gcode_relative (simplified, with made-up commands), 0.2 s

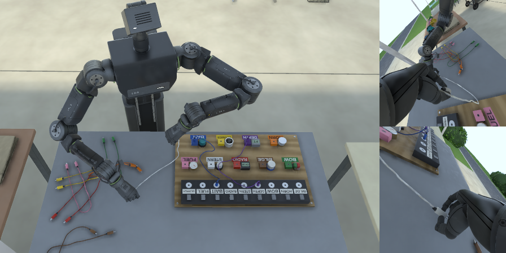R 465 -185 41, -2 2 -100, 77 64 0, 2, tips 15 28 90, 17 49 91, 6 37 55, -8 34 50, -18 33 45. L 365 45 253, -5 7 -100, -1 100 7, 3, tips 12 -28 105, 13 -49 106, 5 -38 53, -9 -35 47, -18 -35 43. Base. Camera 1162 -169 1436, -57 21 -79, 31 95 3

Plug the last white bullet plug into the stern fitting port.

T1 G91 G1 X-8.4 Y28.4 Z40.5 A10.5 B6.9 C0.5 S0.0
T1 M100 (middle) -0.3 0.0 -1.2
T1 M100 (ring) 0.9 -0.1 -1.2
T1 M100 (little) -0.2 -0.2 -1.0
T2 G91 G1 X31.7 Y44.5 Z-8.3 A-0.1 B0.2 C0.7 S0.0
